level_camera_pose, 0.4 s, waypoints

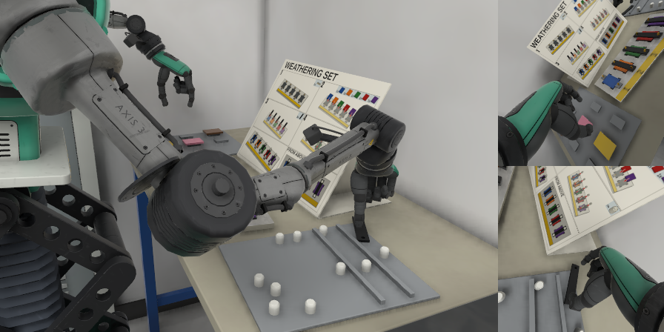R 214 373 738, -1 100 0, 33 0 94, 45, tips 15 7 120, 15 90 125, 7 44 74, -10 41 66, -21 39 60. L -194 258 1177, 0 100 0, -99 0 10, 35, tips 15 -12 124, 15 -81 126, 7 -43 74, -10 -40 66, -21 -39 60. Base. Camera 413, 0 35 94, 100 0 0
R553593435499600500533500594045t500500500i500500500m500500500r500500500l500500500 L451565544500600500401500510035t500500500i500500500m500500500r500500500l500500500 B500500500

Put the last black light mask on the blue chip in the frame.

R554594435500600500559500580028t501512486i500488484r500499499 Lr500500499
